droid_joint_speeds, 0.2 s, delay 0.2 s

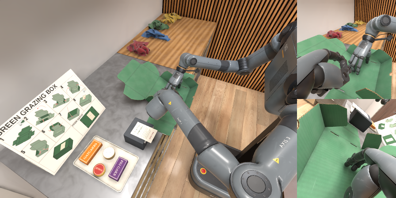R joints 18 19 -24 97 50 -75 -44, 532 -71 817, 2 1 -100, 26 97 2, 89, tips 16 -7 123, 28 98 125, 6 99 123, -17 99 121. L joints 29 71 -38 111 114 -48 -9, 496 149 956, -33 -47 -82, -73 68 -9, 0, tips 35 -77 94, 30 -110 121, 6 -40 65, -13 -37 59. Torso joints 692. Base. Camera 356 658 1555, 30 -59 -75, -89 -45 -1

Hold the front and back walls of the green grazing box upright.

[0.00, 0.00, 0.00, 0.00, 0.00, 0.00, 0.00, 0.10, 0.000, 0.000, 0.000, 0.000, 0.000, 0.000, 0.000, 0.000, 0.000, 0.000, 0.000, 0.000, 0.00, 0.00, 0.00, 0.00, 0.00, 0.00, 0.00, 0.45, -0.050, 0.287, 0.088, 0.000, 0.017, 0.013, 0.000, -0.195, 0.222, -0.007, -0.125, 0.229, 0.000, 0.000, 0.000, 0.00]
